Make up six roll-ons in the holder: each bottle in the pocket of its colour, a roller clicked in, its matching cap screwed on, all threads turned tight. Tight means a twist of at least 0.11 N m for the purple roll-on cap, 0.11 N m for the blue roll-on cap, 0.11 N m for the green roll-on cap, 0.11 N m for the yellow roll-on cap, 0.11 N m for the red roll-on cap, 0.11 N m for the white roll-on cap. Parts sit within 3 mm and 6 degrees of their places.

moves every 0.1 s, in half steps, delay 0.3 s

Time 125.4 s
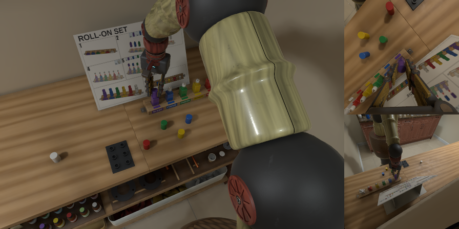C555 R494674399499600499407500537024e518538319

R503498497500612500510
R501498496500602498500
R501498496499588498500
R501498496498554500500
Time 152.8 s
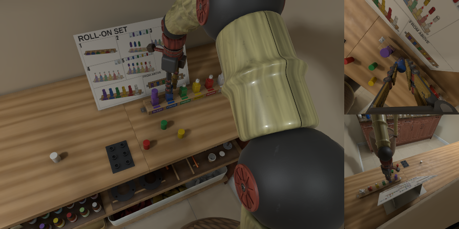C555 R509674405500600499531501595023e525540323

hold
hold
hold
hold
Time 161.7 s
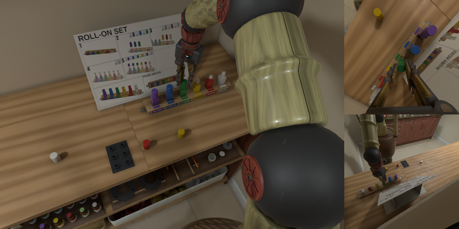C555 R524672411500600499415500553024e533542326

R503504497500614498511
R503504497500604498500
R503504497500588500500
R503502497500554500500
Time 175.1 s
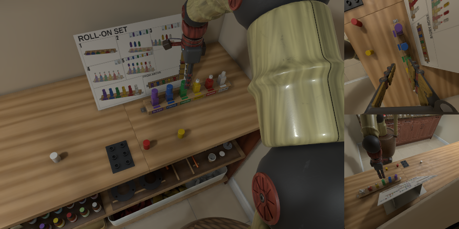C555 R523661401500600500478500597039e533530315

R498540404498390500500
R497542406500392500500
R497546417500400500500
R498546434500412500500
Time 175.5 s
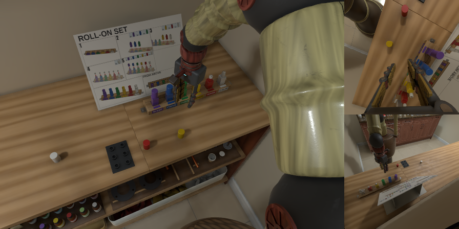C555 R522669382500600500416500554039e533525307

R500540461498438500500
R500528484498464500500
R501514496500484500500
hold
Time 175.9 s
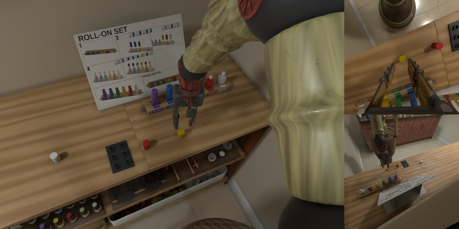C555 R521679365500600500401500486039e532525303

hold
hold
R501510496
R499526498
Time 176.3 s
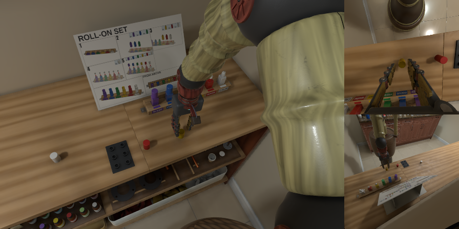C555 R521683363500600499405500469039e531527304

R499534498
R500526500500500500476
R502516499
R503506497
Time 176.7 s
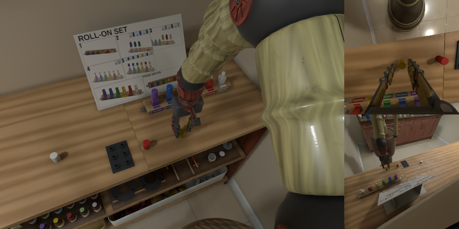C555 R521686363500600499405500469039e531528306

hold
hold
hold
hold
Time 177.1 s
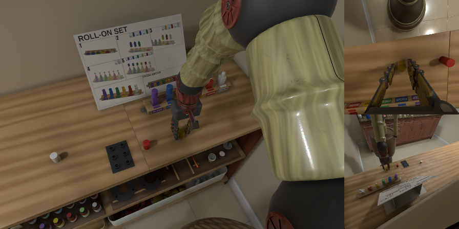C555 R521690363500600499405500469036e530531309

hold
hold
R502484500500492500500
R504470507500478500500
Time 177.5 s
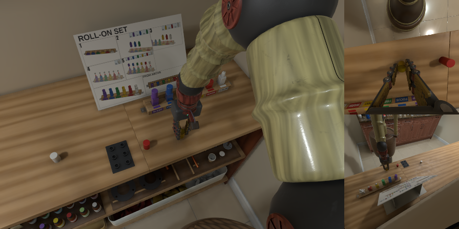C555 R521690363500600499405500469024e530531309

R510452532501450502500
R519442554500422502500
R526438577500402500500
R528444586500396498500
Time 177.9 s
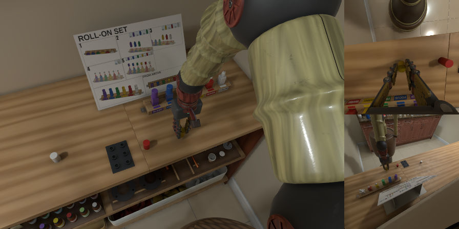C555 R521688364500600499407500463024e531530308

R529448590502392500500
R529448588502392500500
R531450588502392500500
R530452590502392499500
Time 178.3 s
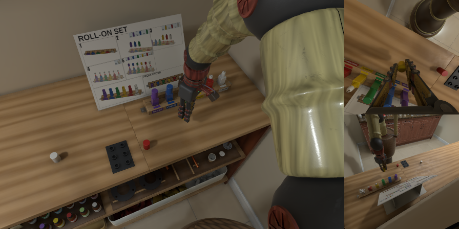C555 R526677378500600499448499415024e534528309

R530456592502392500500
R529460590504394501500
R527472579504406501500
R524484566504422501500
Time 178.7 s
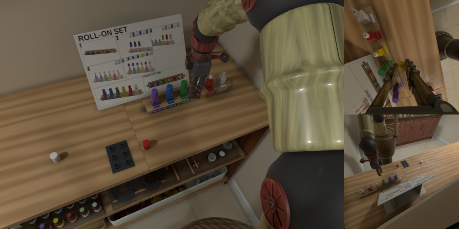C555 R532667398500600498522498402024e537531316

R515502539502446500500
R506512516502468499500
R502510500502486499500
hold
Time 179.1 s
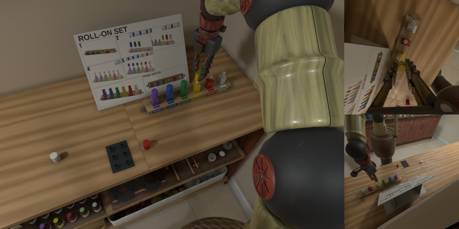C555 R538662415500600499578499437024e540538324

hold
hold
R502506500
R502516500
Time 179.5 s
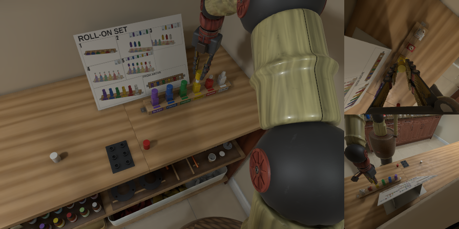C555 R538664417500600499586499450024e540540326

R500524498
R500526498
R500524498
R501520496
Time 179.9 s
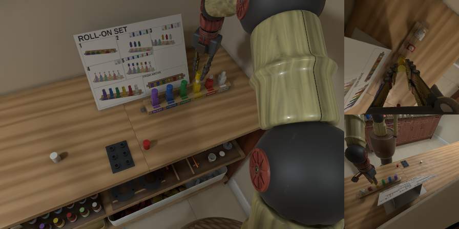C555 R538665418500600499586499450024e540541327

R501514496
R501508496
hold
hold
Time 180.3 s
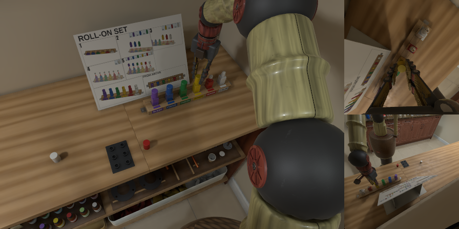C555 R538671418500600499586499450024e540544329

R503504497500534500500
R503504497500570500500
R501504496500596500500
R501504496500606500500
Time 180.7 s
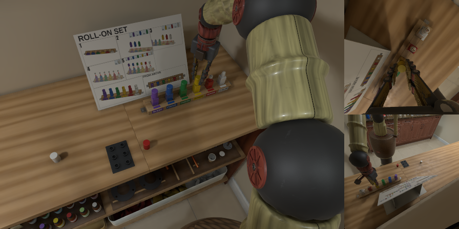C555 R538672418500600499586499449024e540545329

R501504496500614500500
R501504496500616500500
R501504496500616500500
R501504496500614500500
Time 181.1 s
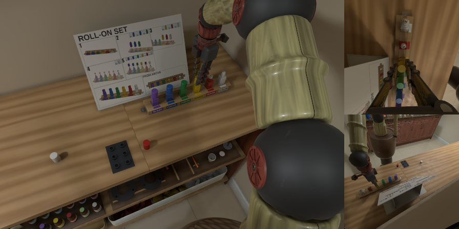C555 R538672418500600499543499409024e540545329

R500504498502614500500
R500504498502616500500
R500504498502616500500
R500504498501616502500
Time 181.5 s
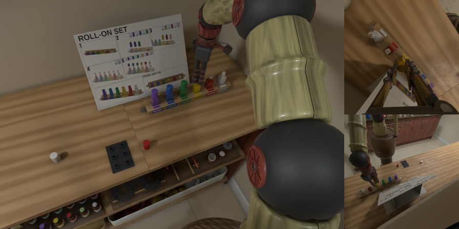C555 R538672418501600499463499407024e540545330

R500504498501614502500
R503504497500614500500
R501504496500616500500
R501504496500616500500
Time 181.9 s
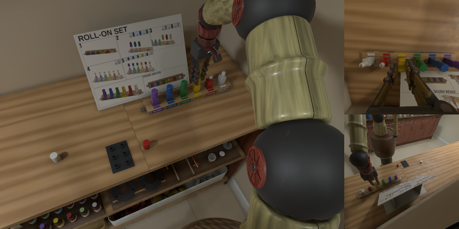C555 R538672418500600499407500463024e540545330

R501504496500616500500
R503504497502616500500
R503504497502616500500
R503502497500614500500
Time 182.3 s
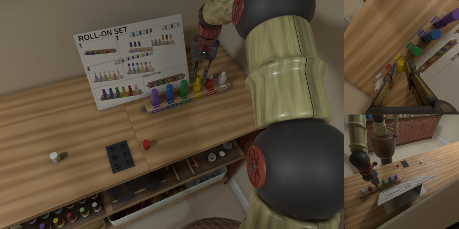C555 R538672418500600499409501542024e540545330

R500502498500614500500
R501502496500614500510
R501502496502604500500
R503502497502588500500
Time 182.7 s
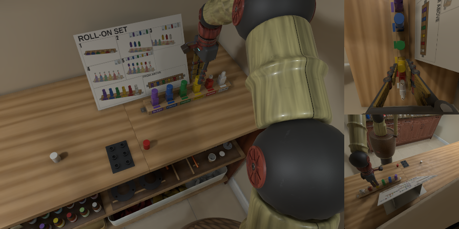C555 R538672418500600499469501595024e540545330

R503502497502554500500
R503502497500516500500
R501498496502470500500
R501494496502434500500
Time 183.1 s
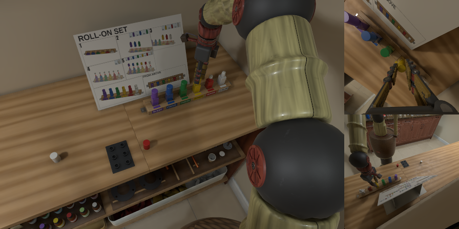C555 R538673418500600499540501592024e540545330

R501494496502408500500
R500494498502394500500
R500496498502386500500
R501496496500386498500
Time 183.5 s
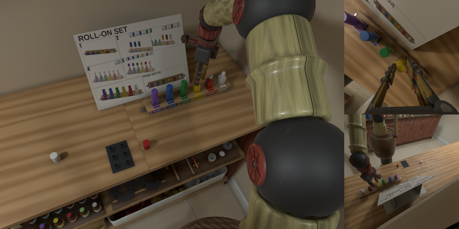C555 R538674418500600499527501596034e540545329

R501496496500386498500
R501496496500386500500
R501496496500386502500
R502496499502386500500
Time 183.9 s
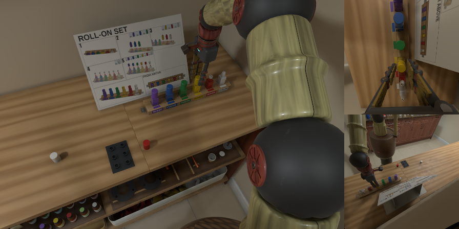C555 R538673418500600499451501587034e540545329

R502496499502386500500
R501496496500386500500
R501496496500386500500
R500496498502386500500
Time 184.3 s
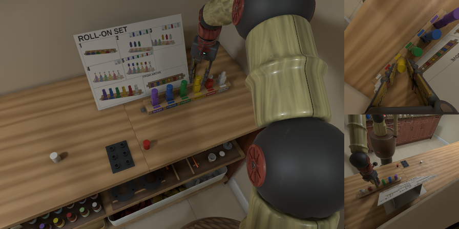C555 R538673418500600499403500524034e540545329

R500496498502386500500
R501496496500388500500
R503496497500388500500
R502498499502386500500
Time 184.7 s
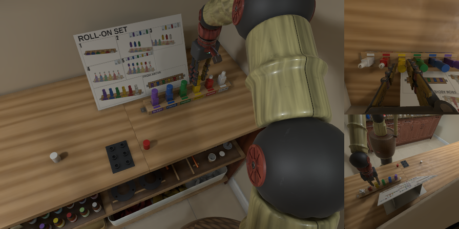C555 R538673418500600499411500454034e540545329

R500496498502386500500
R501496496502386500500
R501496496502386500500
R501496496500388500480
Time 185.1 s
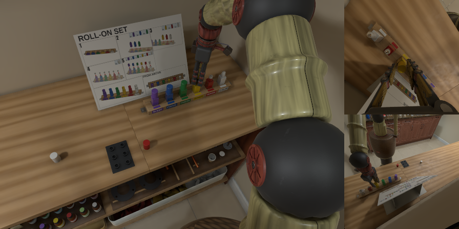C555 R538673418500600499482499402034e540545330

R501496496500398500500
R500496498502414500500
R501498496502448500500
R501496496500480500500
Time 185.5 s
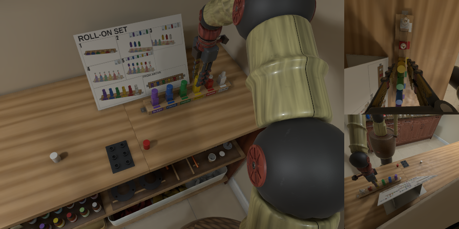C555 R538673418500600499559499419034e540545329

hold
R502496499500500500500
hold
hold
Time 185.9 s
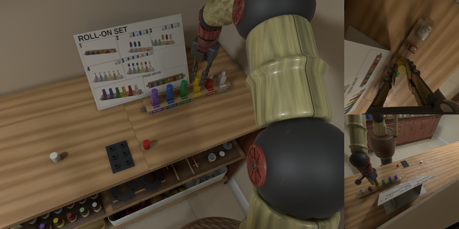C555 R538673418500600499586500450024e540545329

R501496496500534500500
R501496496500570500500
R501496496500596500500
R501496496500606500500
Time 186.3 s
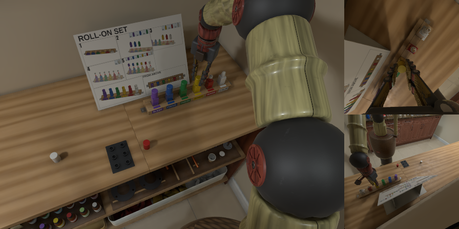C555 R538673418500600499586500450023e540545330

R501496496498612500500
R500496498498614500500
R500496498498614500500
R501496496500614500500
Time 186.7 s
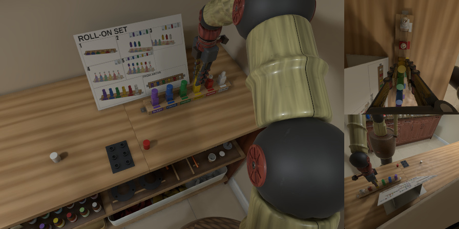C555 R538674418500600500542500409023e540545329

R503496497500614500500
R503496497500614500500
R500496498500614500500
R500496498500614500500
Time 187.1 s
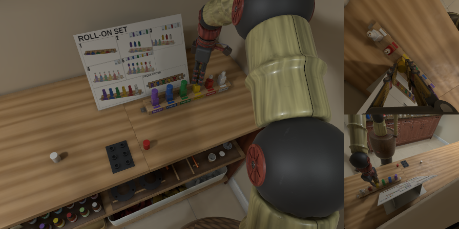C555 R538674418500600499463499407023e540545329

R500496498500614500500
R502496499500614500500
R502496499500614500500
R502496499500614500500
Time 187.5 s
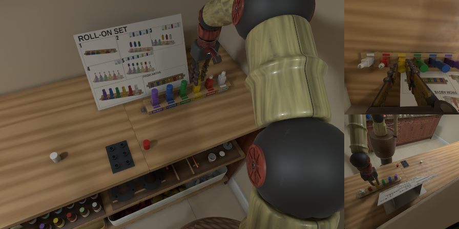C555 R538674418500600499411500454023e540545329

R501496496500614500500
R501496496502614500500
R501496496502614500500
R502496499500614500500
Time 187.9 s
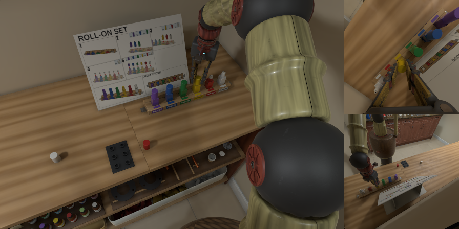C555 R538674418500600499406501533023e540546330

R502496499500614500500
R502496499500612500511
R500496498500602498500
R500496498500586498500
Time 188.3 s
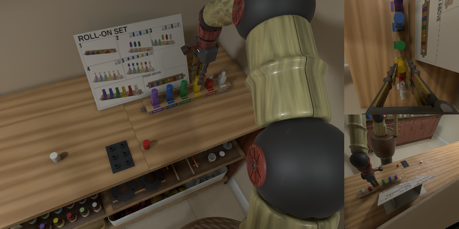C555 R538674418500600499469501595023e540545330

R503496497500552498500
R501496496500516500500
R501496496502470500500
R501496496502432500500
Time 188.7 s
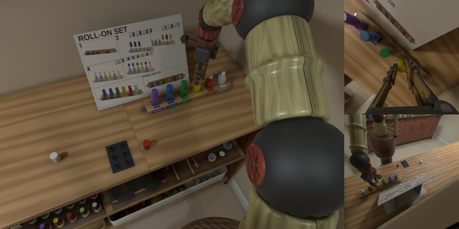C555 R538674418500600499540501592027e540546330

R501496496500406500500
R500496498500394500500
R500498498502388500500
R501498496502386500500
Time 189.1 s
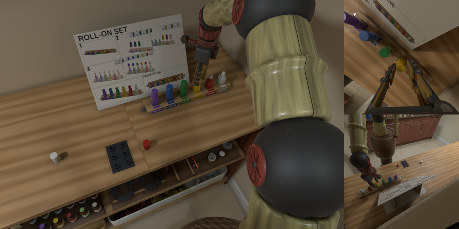C555 R538674418500600499527501596035e540545330

R501496496500386500500
R501494496500386500500
R500496498500386500500
R503496497500386500500
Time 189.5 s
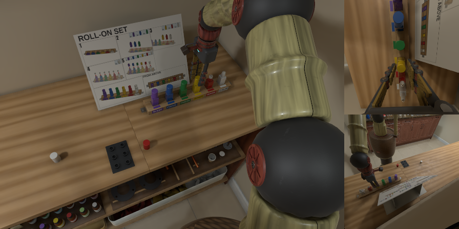C555 R538674418500600500451500587035e540545330

R503496497502386500500
R503496497502386500500
R500496498500386500500
R500496498500386500500
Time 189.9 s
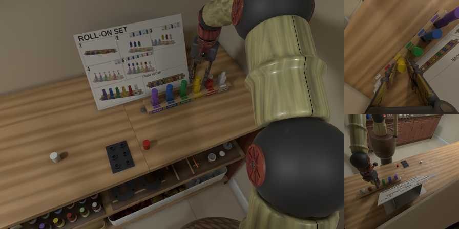C555 R538674418500600499403500524035e540545330

R500496498502386500500
R501496496502386500500
R501496496500386500500
R501496496500388500500
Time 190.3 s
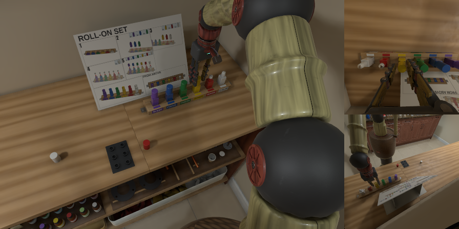C555 R538674418500600499416499445035e540546330

R500496498502388500500
R500496498502386500500
R503496497502386500500
R501496496500388500480
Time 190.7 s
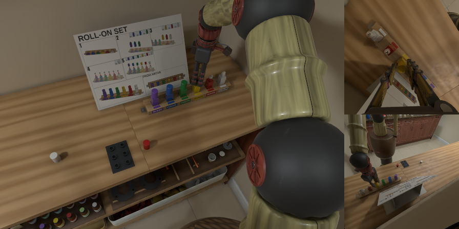C555 R538674418500600499482499402035e540546330

R501496496500398500500
R500496498502414500500
R501496496502448500500
R501496496500484500500
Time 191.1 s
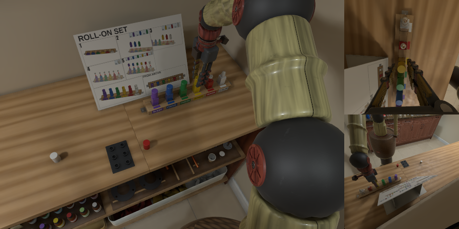C555 R538674418500600499559499419035e540545330

R501496496500530500500
R502496499500568500500
R503496497500594500500
R503496497500608500500
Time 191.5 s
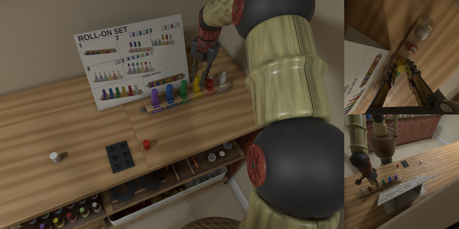C555 R538674418500600499586500449025e540545330

R503496497500612500500
R503496497498614500500
R500496498498614500500
R501496496498614500500
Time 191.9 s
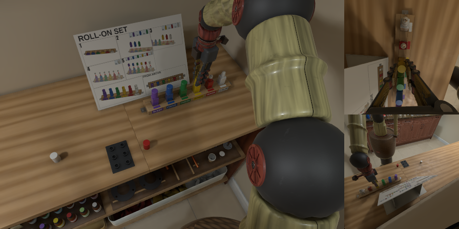C555 R538674418500600499551500414024e540545329

R501496496500614500500
R501496496500614500500
R501496496498614500500
R500496498498614500500
